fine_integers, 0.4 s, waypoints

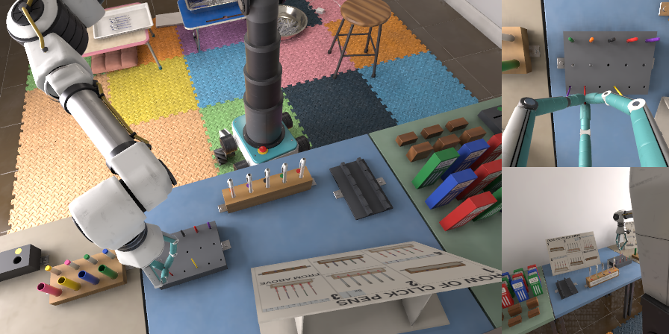R 570 -526 868, 0 0 -100, 62 79 0, 0, tips 0 -6 200, 5 3 200, -6 4 200. Camera 827 -406 1556, -50 20 -84, 43 90 -4
56993,-52613,86838,-10285,-29678,-28,10,0,-627,19958,504,254,20013,-647,366,19983

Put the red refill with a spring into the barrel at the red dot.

56991,-52613,88038,-10306,-29708,-2,42,0,-459,19879,260,104,19913,-365,199,19818
